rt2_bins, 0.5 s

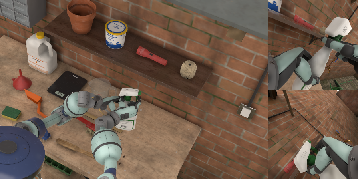R 579 238 487, 42 90 -11, 91 -41 7, 35, tips 15 12 124, 15 81 125, 6 44 74, -10 40 66. L 562 238 373, 59 -63 -50, -73 -68 0, 54, tips 15 -13 124, 20 -83 125, 3 -81 125, -13 -77 121. Camera 109 -880 1850, 27 62 -73, 95 -29 10

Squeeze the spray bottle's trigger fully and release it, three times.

0 125 130 128 128 128 128 236 130 150 122 131 105 121 128 128 124 128 128 125 128 128 128 128 128 128 150 128 128 128 128 128 128 128 128 128 128 128 128
